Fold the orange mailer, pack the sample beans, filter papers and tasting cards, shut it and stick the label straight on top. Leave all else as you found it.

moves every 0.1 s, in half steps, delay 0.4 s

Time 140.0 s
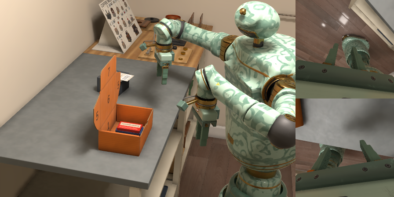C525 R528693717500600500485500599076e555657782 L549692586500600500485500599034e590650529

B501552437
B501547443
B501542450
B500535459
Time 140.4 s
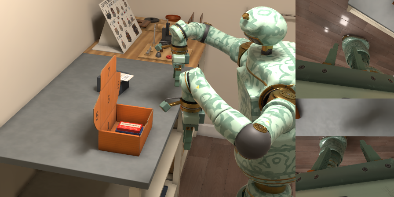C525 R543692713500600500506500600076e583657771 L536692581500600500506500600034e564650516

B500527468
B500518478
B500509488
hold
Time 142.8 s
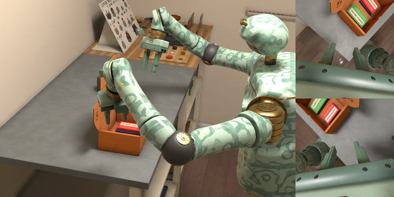C525 R504677706481589460423512563046e571669735 L478678597501590544597489520046e523661530

R466498487498478510500 L477498524507520507500
L492498511503508505500
R498498500502500502500
hold
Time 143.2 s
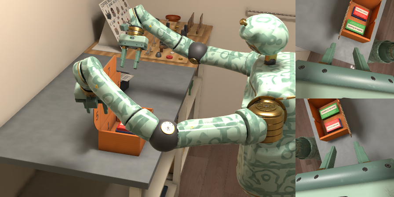C525 R485675703487583445404503528046e557657716 L464676606511583555599497484046e517660548

L502498500500500500500
hold
R500502498 L502502502
R500512490 L504512511
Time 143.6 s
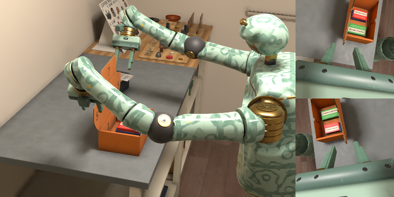C525 R483675701488582444402500522046e555654713 L462676608513582556598500478046e516659551

R498526479 L507526520
R495540471 L507540528
R494544468 L509544530
R495538473 L507538528
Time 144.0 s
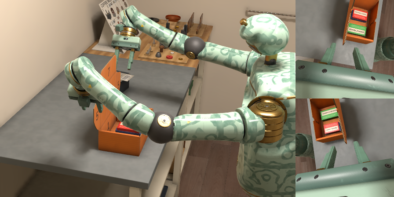C525 R482677700487582444402500522046e555656713 L462678610513582556598500478046e516660551

R498528479 L507528520
R500514488 L504514509
hold
hold
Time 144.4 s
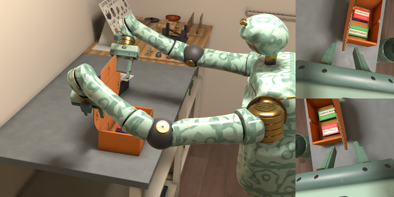C525 R481685695488582444403500522046e555664713 L463686615513582556597500478046e516666552

L502498500
hold
hold
hold
hold
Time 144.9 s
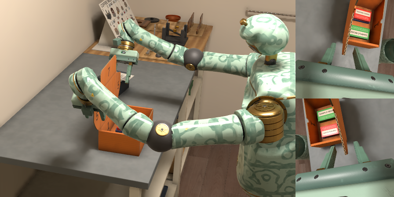C525 R481687693487582444403500522046e555666712 L464688617513582556598500478046e516667553

R502498500500500500460 L502498498500500500460
R502498500500500500460 L502498498500500500460
R502498500500500500460 L502498500500500500465
R500498500500500500482
L502498500
hold
R504498499500504500500 L502498498500496500500
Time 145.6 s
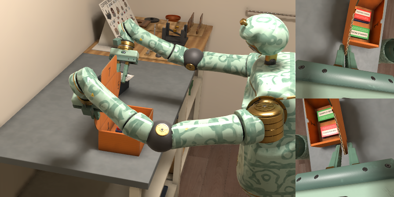C525 R481687693488582444403500522003e555666712 L464688616513582556598500478003e516667553

R509500498500514500500 L509498498500484500500
R513502494500528500500 L514500499500472500500
R520502490500542500500 L523500498502460500500
R523504488500548500500 L524502500502452500500
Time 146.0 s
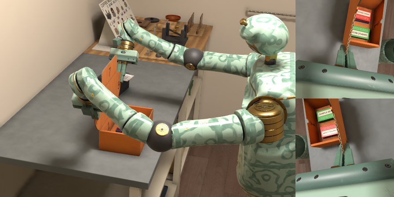C525 R481687693487582444403500523002e555667713 L464688617512582556598500479003e516667552

R523506484500550500500 L526502503502448500500
R522506482498552500500 L526502505502448498500
R520506479498552498500 L525502509500450498500
R516506479498550498500e519524510 L524502511500450498500
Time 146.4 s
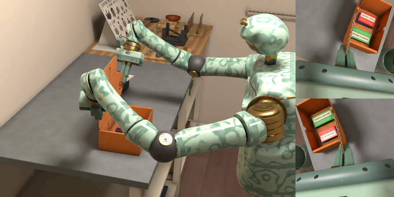C525 R484687692471582450413499549002e562679721 L468688616496582557600501507003e520672541

R515506476500550498500e510516502 L522502512500450498500
R513506476500550498500e504508501 L522502514501450496500
R511506476500550498500e498498498 L519500516499450496500
R509506475500548500500e493496495 L519502518500452498500
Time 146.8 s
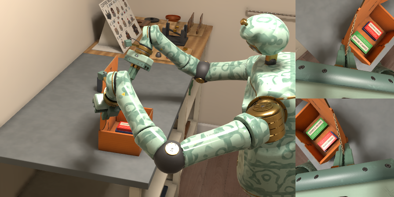C525 R488687689454581464438499578002e569686726 L473688617474581552590501544003e523673533

R511510474501546506500e495504493 L521506518503452507500
R513514472501546514500e498514489 L523508517506454513500
R515516472501544518500e501522484 L525512517507456518500
R515518472500542522500 L523514519510458520500e489514537
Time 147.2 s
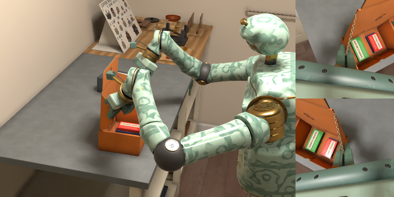C525 R491687685443581484472499596002e569687726 L477689620456581539567500574003e522670535

R513520474499540526500 L523516519512458521500
R511520474497538526500 L521516518514460521500
R509522475497536528500 L519518518518464524500
R510526479498530534500 L517520515517472530500
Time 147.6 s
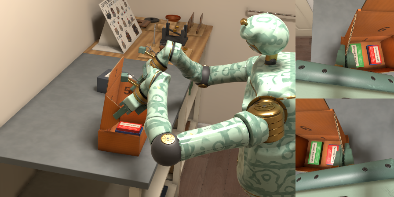C525 R494689679430571506506498600002e569691723 L482691623434571525538503593003e520671540

R513532486502516541500e529532506 L517526507515486537500
R516534491508504544500e537518529 L518530503512496543500
R513532494509498538500 L516526501509500540500
R509526496509498528500 L512520502507502530500
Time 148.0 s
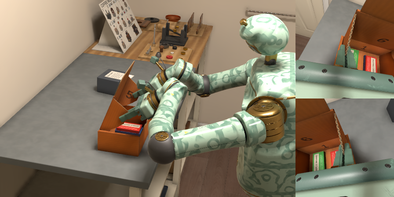C525 R496694675420554525533505594002e570700717 L486695626417554512511496599003e518677550

R505516497505498515500 L506510501503502517500
hold
hold
L500496502498502502540
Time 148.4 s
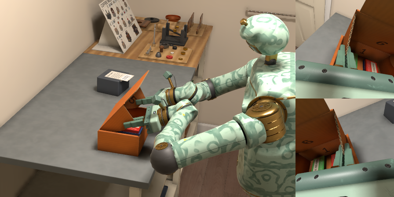C525 R499699674409528529533510594002e577703722 L488701626405529513510491599003e521686550

L500496502498502502540
L500496502498502502540
R498502500 L500498502500502500529
L500500500500500500500
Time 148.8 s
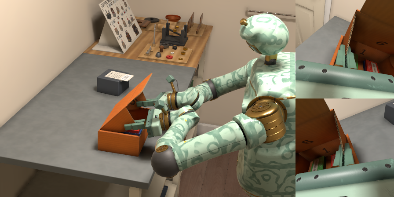C525 R499700674408526529532510594002e578704722 L489702626404527513511490599007e522687550

hold
hold
L521492496
L549484491
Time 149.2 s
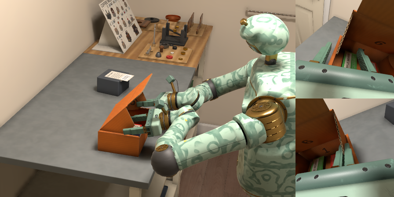C525 R499700674408526529532510594002e578704723 L489701627404526514512491599067e521686550

L555472476490506488500
L541460457479514474500
R497502504507494497500 L519454443468520464500
R497502507513486496500 L501454439463522458500e490424435
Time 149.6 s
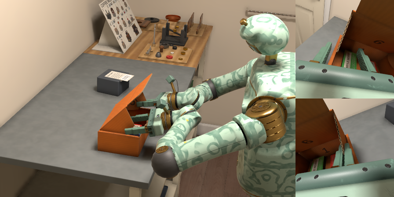C525 R499700674408526528532510594002e578704723 L493700626405526514512491599067e523690550

R498502512517482495500 L492448446461526458500
R500502512517482495500 L490438453459528460500
R500502510511488496500 L491426472460534466500
L492414490460538472500
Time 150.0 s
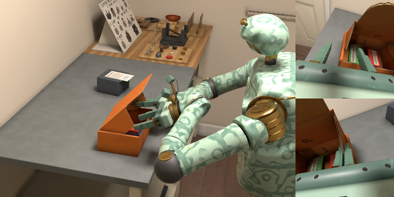C525 R499700674406525523525504597002e578701726 L498690614419555518527509596067e523683540

L491404502459542478500e486410522
L492402509459544480500
L492408523459548482500e494400542
L493420537460548486500e501396551
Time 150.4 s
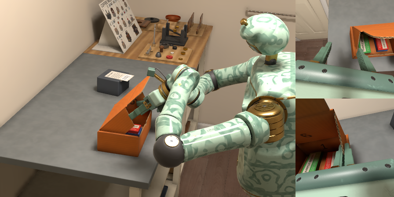C525 R499700676405525518518497598002e580696731 L497676609437575517550524583067e521663534

L494446566465548493500e499420573
L492474596469550502500e492456596
L492498617472550507500
L493512625474548509500
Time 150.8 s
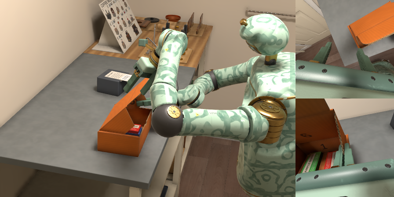C525 R499700676405525518518497598002e580696731 L495657613452587512578535552067e519643543

L494516627475548512500e500518620
L494516627477548512500e508526618
L495526601484538509500
L496542566491524506500
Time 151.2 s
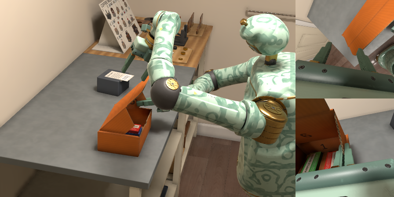C525 R499700676405525518518497598002e580696731 L493655639454588509589545508067e518637566

L498536532495512505500
L500518510
hold
L500500500502500500500
